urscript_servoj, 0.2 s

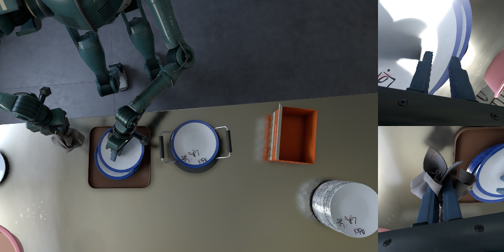R joints 107 49 -93 108 -85 92 -117, 463 -210 987, 17 -2 -98, 8 100 -1, 7. L joints 61 10 -61 79 49 -62 -80, 595 -76 872, 47 -51 -72, 48 -54 69, 24. Torso joints 318. Base. Camera 716 199 2000, -13 2 -99, 29 96 -2
servoj([1.8751, 0.8599, -1.6299, 1.8865, -1.4911, 1.6018, -2.0413]) # right
rq_move(239) # right
servoj([1.0711, 0.1757, -1.0586, 1.3845, 0.8533, -1.0839, -1.3960]) # left
rq_move(200) # left
set_torso([0.318])
set_base([0.000, 0.000, 0.0000])

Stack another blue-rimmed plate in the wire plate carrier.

servoj([1.8760, 0.8595, -1.6297, 1.8865, -1.4909, 1.6027, -2.0404]) # right
rq_move(241) # right
servoj([1.0895, 0.2012, -1.0404, 1.4841, 0.8483, -1.1391, -1.3400]) # left
set_base([0.000, 0.000, -0.0002])
